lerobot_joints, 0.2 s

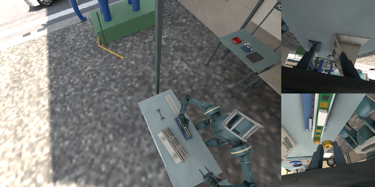R joints 42 61 -42 119 109 -88 -65, 328 -177 162, -26 56 -79, -90 -43 0, 24. L joints 34 69 -34 100 118 -78 -72, 419 275 157, 1 -74 -68, 100 0 0, 60. Torso joints 394. Base. Camera 813 -80 1743, -7 -45 -89, -92 37 -12
{"right_j1.pos": 42.3, "right_j2.pos": 61.1, "right_j3.pos": -41.6, "right_j4.pos": 119.5, "right_j5.pos": 108.6, "right_j6.pos": -88.1, "right_j7.pos": -64.9, "right_grip.pos": 22, "left_j1.pos": 33.8, "left_j2.pos": 69.4, "left_j3.pos": -33.6, "left_j4.pos": 99.6, "left_j5.pos": 118.2, "left_j6.pos": -78.0, "left_j7.pos": -72.4, "left_grip.pos": 54, "t1.pos": 394.1, "forward.pos": 0.0, "left.pos": 0.0, "turn_left.pos": 0.0}

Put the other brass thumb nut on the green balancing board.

{"right_j1.pos": 36.7, "right_j2.pos": 72.1, "right_j3.pos": -36.9, "right_j4.pos": 118.4, "right_j5.pos": 113.3, "right_j6.pos": -83.9, "right_j7.pos": -68.6, "right_grip.pos": 14, "left_j1.pos": 33.9, "left_j2.pos": 69.4, "left_j3.pos": -33.6, "left_j4.pos": 99.6, "left_j5.pos": 118.1, "left_j6.pos": -78.1, "left_j7.pos": -72.4, "left_grip.pos": 54, "t1.pos": 394.1, "forward.pos": 0.0, "left.pos": -0.1, "turn_left.pos": 0.0}
